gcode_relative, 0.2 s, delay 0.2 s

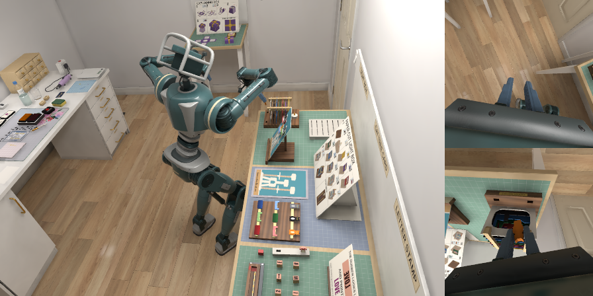R 495 -88 137, 26 -50 -83, 67 71 -22, 21. L 395 298 214, 39 1 -92, 1 -100 0, 24. Base. Camera -804 -1275 1283, 47 60 -65, 71 -69 -13

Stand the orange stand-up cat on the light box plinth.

T1 G91 G1 X9.1 Y5.4 Z-21.8 A-0.3 B-0.1 C-4.6 S0.0
